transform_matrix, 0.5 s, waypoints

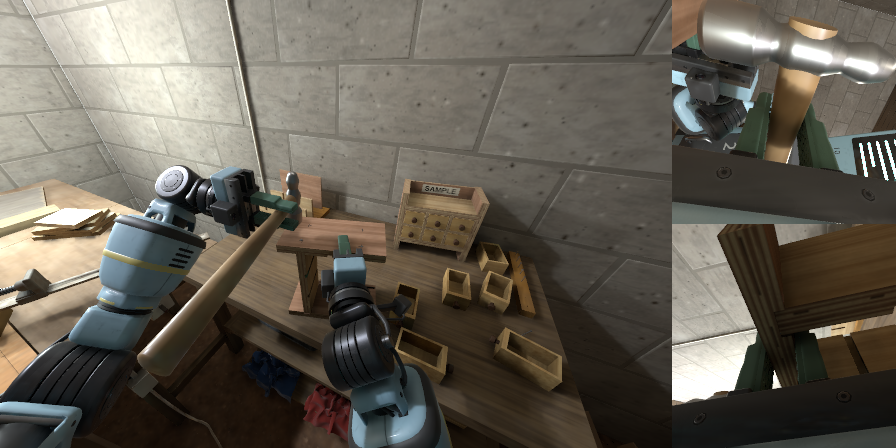R 547 -47 1037, 100 -1 0, 0 -1 -100, 18. L 512 47 1135, -39 -92 -6, -2 -6 100, 23. Base. Head -4 35. Camera 199 -6 1330, 82 -6 -56, -7 -100 0
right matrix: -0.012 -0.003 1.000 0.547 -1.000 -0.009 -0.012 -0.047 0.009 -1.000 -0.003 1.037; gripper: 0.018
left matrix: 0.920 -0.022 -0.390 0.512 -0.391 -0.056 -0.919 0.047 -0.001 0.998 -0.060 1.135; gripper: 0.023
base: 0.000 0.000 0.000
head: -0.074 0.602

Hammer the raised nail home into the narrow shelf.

right matrix: -0.021 -0.050 0.999 0.551 -1.000 -0.014 -0.021 -0.048 0.015 -0.999 -0.049 1.020; gripper: 0.042
left matrix: 0.920 -0.021 -0.390 0.514 -0.391 -0.056 -0.919 0.047 -0.002 0.998 -0.059 1.136; gripper: 0.000
head: -0.071 0.602
